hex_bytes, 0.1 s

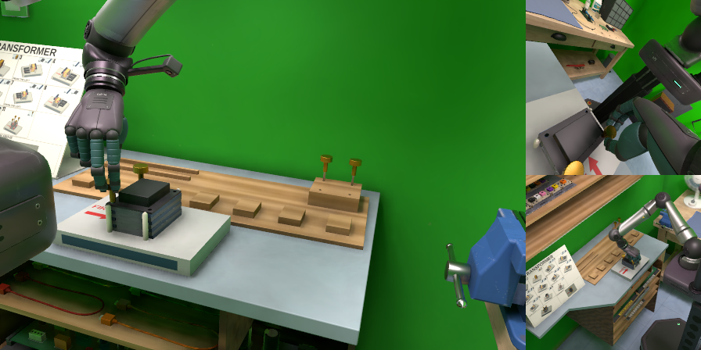R -217 249 614, 0 100 -5, 12 -4 -99, 17, tips 14 30 124, 24 62 125, 6 62 125, -10 43 56, -22 42 51. Base. Camera 361, 2 34 94, 100 -6 0

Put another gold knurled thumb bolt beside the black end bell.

8077FD80080D7E69F2FAB800800800800800800800800800800800800800800800800800800
